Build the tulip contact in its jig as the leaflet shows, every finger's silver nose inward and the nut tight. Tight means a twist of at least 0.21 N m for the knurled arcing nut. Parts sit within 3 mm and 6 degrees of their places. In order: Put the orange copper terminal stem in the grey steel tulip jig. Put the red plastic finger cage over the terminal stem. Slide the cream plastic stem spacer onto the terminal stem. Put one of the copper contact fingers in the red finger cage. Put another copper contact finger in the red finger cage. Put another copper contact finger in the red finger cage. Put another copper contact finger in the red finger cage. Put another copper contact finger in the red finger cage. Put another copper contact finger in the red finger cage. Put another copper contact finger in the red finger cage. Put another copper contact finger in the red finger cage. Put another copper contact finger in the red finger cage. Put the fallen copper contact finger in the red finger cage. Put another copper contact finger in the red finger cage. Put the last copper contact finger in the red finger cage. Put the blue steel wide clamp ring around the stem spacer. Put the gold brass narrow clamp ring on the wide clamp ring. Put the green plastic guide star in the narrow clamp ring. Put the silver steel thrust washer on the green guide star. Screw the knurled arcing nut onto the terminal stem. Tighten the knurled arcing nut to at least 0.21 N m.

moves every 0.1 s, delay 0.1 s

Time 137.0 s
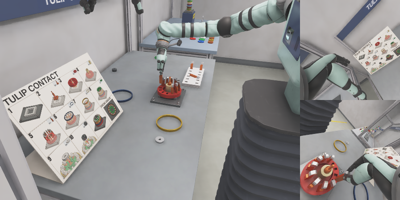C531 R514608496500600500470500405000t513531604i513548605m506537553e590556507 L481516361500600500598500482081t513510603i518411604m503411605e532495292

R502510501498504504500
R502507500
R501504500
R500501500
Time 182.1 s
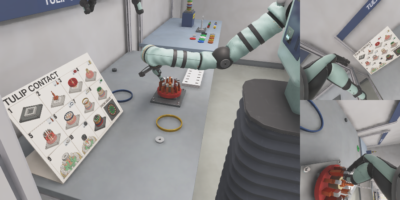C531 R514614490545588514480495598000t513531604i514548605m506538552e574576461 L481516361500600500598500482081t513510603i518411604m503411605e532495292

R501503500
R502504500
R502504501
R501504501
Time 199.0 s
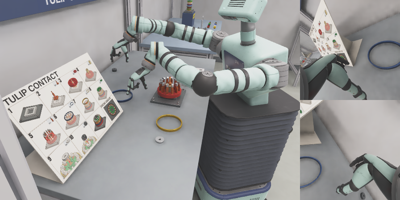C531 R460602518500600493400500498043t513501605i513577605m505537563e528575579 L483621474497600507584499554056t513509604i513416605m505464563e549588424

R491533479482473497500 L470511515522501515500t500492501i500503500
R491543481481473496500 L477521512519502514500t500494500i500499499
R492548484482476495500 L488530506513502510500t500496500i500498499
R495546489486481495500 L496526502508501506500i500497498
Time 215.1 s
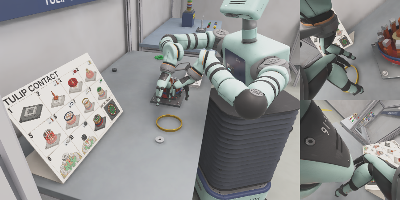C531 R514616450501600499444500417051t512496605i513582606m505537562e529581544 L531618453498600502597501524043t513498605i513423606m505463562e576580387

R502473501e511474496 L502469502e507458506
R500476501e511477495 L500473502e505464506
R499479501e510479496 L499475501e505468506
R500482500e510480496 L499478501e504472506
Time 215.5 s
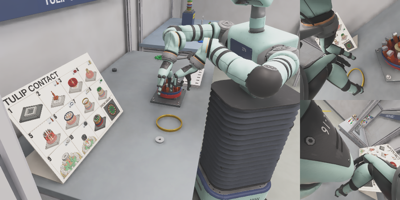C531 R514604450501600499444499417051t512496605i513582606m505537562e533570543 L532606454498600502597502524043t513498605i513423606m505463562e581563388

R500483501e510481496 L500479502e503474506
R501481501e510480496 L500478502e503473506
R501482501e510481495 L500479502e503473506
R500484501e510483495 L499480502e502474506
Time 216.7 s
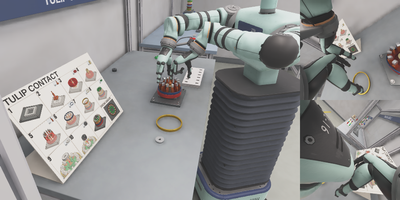C531 R514592449502600499444500417051t512496605i513582606m505537562e540558542 L531594453499600502597501524043t513498605i513423606m505463562e585545390

R499523500497509497500t500504500i500496500 L492501481507504500500
R497536499492515492500 L488514469511507501500
R495546500487520488500t500499500i500501500 L487526462513508502500
R495552501485521487500t500504500i500496500m500500499 L491534459513502503500
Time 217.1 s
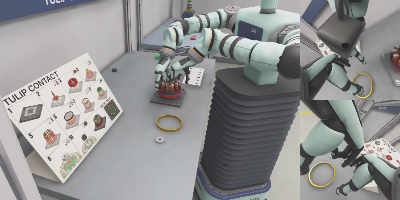C531 R512608448513598486428500431046t512499605i513579606m505537562e541569544 L526600441499598517599499514043t513499605i513423606m505463562e598553380

R497553502485519489500t500501500i500499500m500500501 L497539459513493503500
R499548503488514493500m500500501 L505543463511484504500
R500541503493509496500t500504500i500496500m500500498 L510544469510478504500
R501528502496504498500t500499500i500501500m501500500 L513542479508477504500
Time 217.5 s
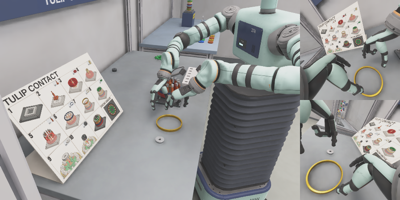C531 R511629448520592466414499448043t513501605i513577606m505537562e545586547 L526619425489594533594499534043t513499605i513423606m505463562e612562375

R501517501t500504500i500496500m500500499 L512538489505479503500
R500508502t500498500i500503500m500500501 L507528497502487502500
R500502502 L503517500500495501500
Rm500500501 L502508501500498501500
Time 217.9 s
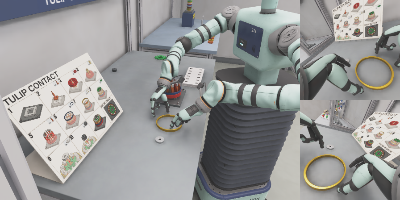C531 R511635448520591464414499449042t513502605i513577606m505537562e547589546 L529632422479592535585500552043t513499605i513423606m505463562e615572375

hold
L501499502
hold
hold
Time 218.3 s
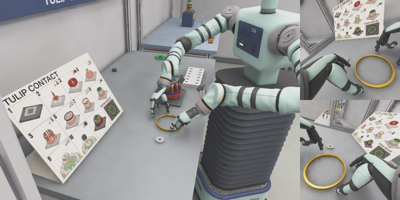C531 R511635448520591465414499449044t513500605i513578606m505537562e547589546 L529633422478591535585500553043t513499605i513423606m505463562e615573376

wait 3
R500498502 L500497502
L500497503
hold
hold
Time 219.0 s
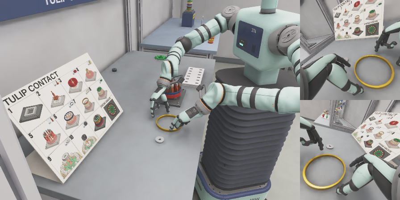C531 R511635448520591465414499449044t513500605i513578606m505537562e547589546 L528633423478591535585500553043t513499605i513423606m505463562e615573376

hold
R503502500 L500504502
R504506499 L498509503
R504506498 L497508504
R504504497 L498505505
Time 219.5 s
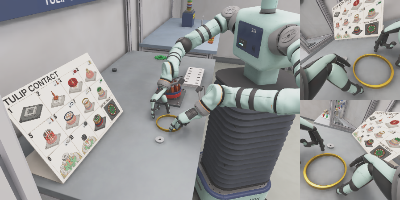C531 R512637448520591465414499449044t513500605i513578606m505537562e548590545 L528636423478591535585500553043t513499605i513423606m505463562e614576377

R505501496 L498502506
R505500496 L497499507
R504501496500501501500t500501499 L498499506
R503502497 L499500504t500499500i500502500
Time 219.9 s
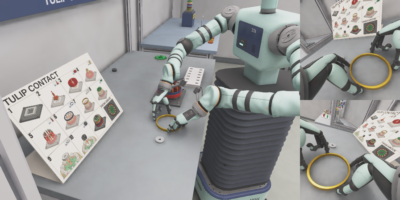C531 R513638446520591465414499449045t512499605i513578606m505537562e548590543 L526637425478591535585500553044t512499605i512422606m505463562e612578378

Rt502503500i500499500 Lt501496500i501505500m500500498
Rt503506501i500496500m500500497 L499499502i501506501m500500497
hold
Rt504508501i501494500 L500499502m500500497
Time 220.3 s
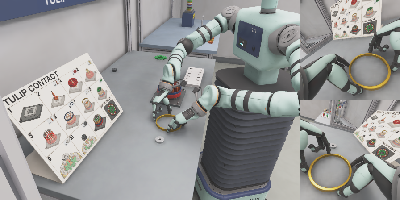C531 R513638445520592465414499449046t510499604i512578606m505537561e548590543 L526637426478591534585500553043t512499605i512422605m505463560e612578378

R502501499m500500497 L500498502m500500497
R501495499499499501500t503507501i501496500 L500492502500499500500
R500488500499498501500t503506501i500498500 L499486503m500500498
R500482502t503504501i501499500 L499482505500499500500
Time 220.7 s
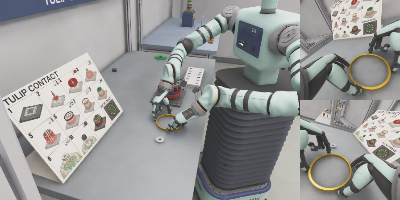C531 R513637445520592465414499448045t511499604i512577605m505537558e548589543 L526636426478591534584500554043t511498604i512422606m505463557e611577378

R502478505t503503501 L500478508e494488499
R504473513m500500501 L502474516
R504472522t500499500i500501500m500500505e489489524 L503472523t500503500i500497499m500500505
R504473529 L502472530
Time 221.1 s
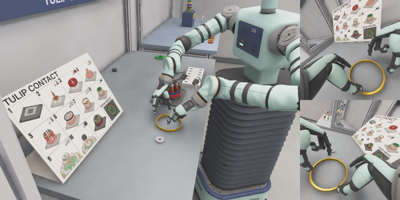C531 R514627449519592465415498448041t513502605i513576605m505537558e544585551 L526626430478591534584500555038t513495605i513427606m505463556e608573378

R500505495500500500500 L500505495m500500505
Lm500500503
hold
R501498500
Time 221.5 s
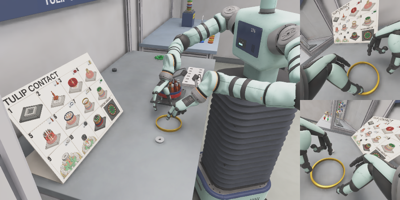C531 R514627449520592465415498448043t512501605i513577605m505537562e545586549 L526627430478591534584500554043t512499605i513423605m505464562e609573378

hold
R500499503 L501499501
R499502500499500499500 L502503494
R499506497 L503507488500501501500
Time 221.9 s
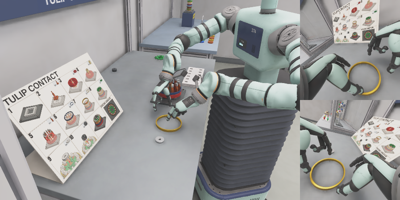C531 R513628449520591465415498448044t512501605i513577605m505537562e545586548 L526627430478591534584500554044t512499605i513423605m505464563e610573377

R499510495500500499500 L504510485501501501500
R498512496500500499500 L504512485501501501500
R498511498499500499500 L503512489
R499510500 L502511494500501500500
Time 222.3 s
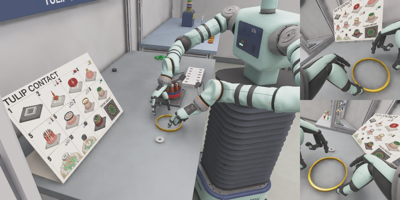C531 R512633447522591464415500448044t512501605i513577605m505537562e547588545 L527632423477591535585501553044t512499605i513423605m505464563e614574376

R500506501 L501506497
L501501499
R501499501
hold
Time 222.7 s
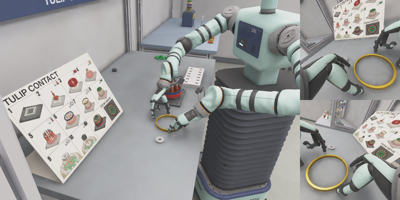C531 R512636446522591464415500448044t512501605i513577605m505537562e547589545 L527635421478591536585500553044t512499605i513423605m505464563e615575376

hold
R502500502 L501501504
R503503503 L500504507
R504503501 L499504507
R504503498 L498503506
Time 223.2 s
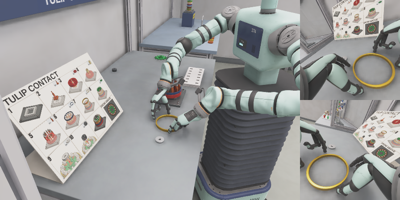C531 R512637447522591464415500448044t512501605i513577605m505537562e548590545 L527637423478591536585500552044t512499605i513423605m505464563e614577377

R504502497 L498502506
R504500496 L498500506
R504500496 L498500505
R504500497t501501500 L498501504
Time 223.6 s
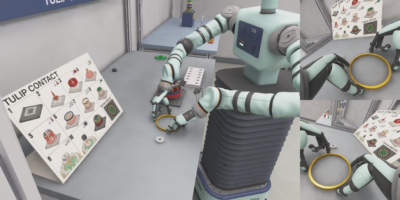C531 R514638445522591464415500448045t511500604i512578605m505537562e548590543 L526638425478591536585500553045t512500605i512422605m505464563e613578378

R503501498 L499501504t501498500e496501502
R502501499499499500500t503502500i502499501 Lt502497500e497500501
Lt503497500i502502501
Rt504503501i502498501
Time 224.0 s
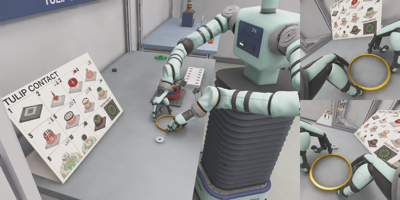C531 R514638444522591464415500447046t511499604i512579605m505537562e548590542 L526638425478591536585500553046t511501604i511421605m505464563e612577378

R502499499t504503501i502497501 L500500503t504497501
R502494499 L500494503t504496501i502503501
R502487499t505504501i502496501 L500487504i503503501
R503480501 L500481505500500501500t505496500i503504500
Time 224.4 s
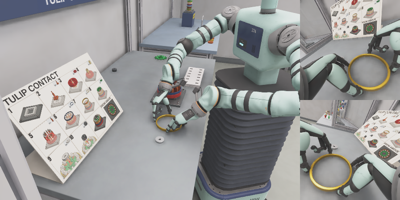C531 R513636444522591464415500447046t511499604i512579605m505537562e548589543 L526636425478591535585500553045t511500604i512420605m505464563e612576377

R504477505 L501478508
R504474513t505505500i502495500 L502475516i502505500
R505471521t506505500 L502472525t505496501i502505501
R505471528i502495500 L502471532t505496501i502506501
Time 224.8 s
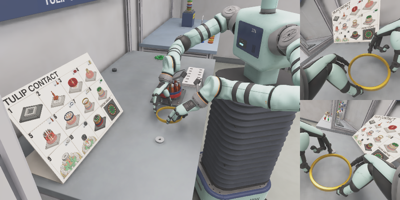C531 R514625450521591464415499448046t512500604i512579605m505537562e545586551 L526626431477591535585500553045t512500604i513421605m505464563e610573377

R505473532 L502473536t506495501
R505476535t506506501 L503476539t506495501e475500511
R505478537i502495501 L503478540i502506501
R505479537t506506501i502494501 L503479541
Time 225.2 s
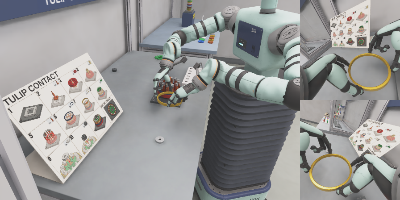C531 R515615465521591463415499448045t512500604i513579605m505537562e542583567 L527616446477591535585500553045t512500604i513421605m505464563e600573382

R506481538t506506501 L504480542t506495501
R506482539 L504482543t506494500
R505484539t507507500 L503484543i501506501
R505486540 L504485544i501506501
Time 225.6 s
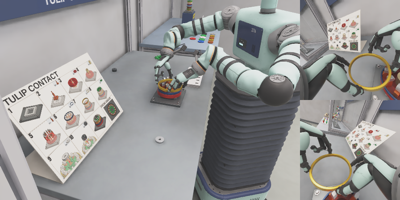C531 R517608483521591463415499448045t513500604i513579605m505537562e544579584 L529609463478591535585501553045t512500604i513421605m505464563e587575391

R506487540500500499500i502493501 L504487544t507494501i501507501
R506491538t507507500 L504491542t507494501e470498532
R506496534t507508501 L504496537
R505505522t507509501 L503505525
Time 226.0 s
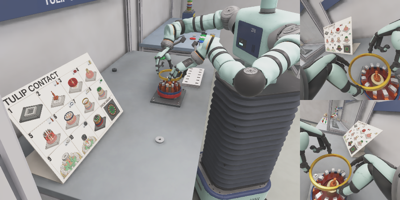C531 R518605500522591463415499448045t513500604i513578605m505537562e549575600 L531605480478591535585501553045t513500604i513422605m505464563e575574404

R504514509 L502513513t507493501
R503514501t507509501 L501515504
R502511498 L501512501t507492500
R502506497t506509500i501492501 L501506501t506492500i501507501
